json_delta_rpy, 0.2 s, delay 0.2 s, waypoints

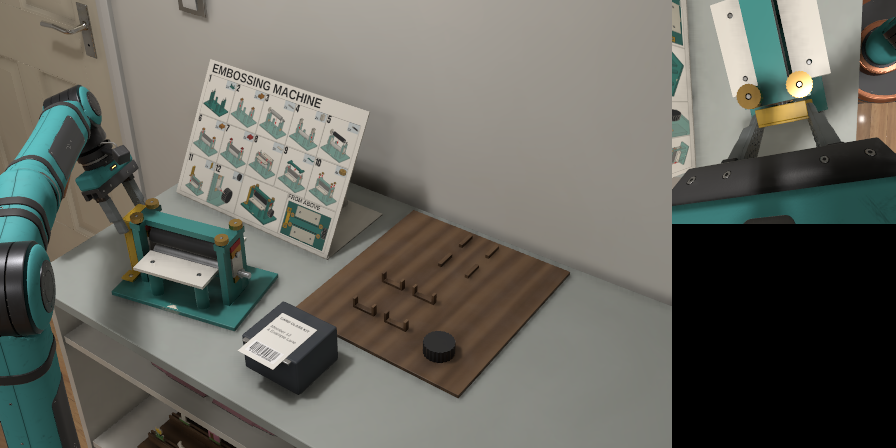R 583 123 129, -6 -40 -91, -99 15 0, 56. Base. Camera -660 -690 1117, 77 26 -58, 29 -96 -3

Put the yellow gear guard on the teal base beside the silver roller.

{"arm": {"position": {"x": 1.0, "y": -0.7, "z": -7.3}, "rotation": {"roll": -0.5, "pitch": 0.2, "yaw": -0.3}, "grip": 0.41}, "base": {"forward": 0.6, "left": 0.3, "turn_left": 0.0}}
